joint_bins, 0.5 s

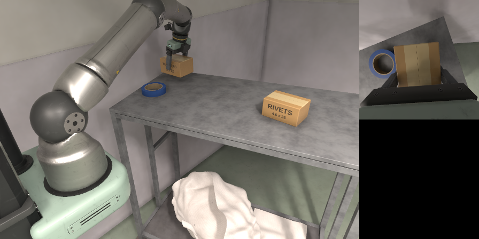R joints -10 59 27 51 -10 66 -65, 687 307 98, 0 26 -97, 100 2 0, 90. Torso joints 542. Base. Camera -107 -545 487, 58 63 -51, 71 -70 -6

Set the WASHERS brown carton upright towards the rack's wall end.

171 112 136 163 129 127 74 185 128 128 128 128
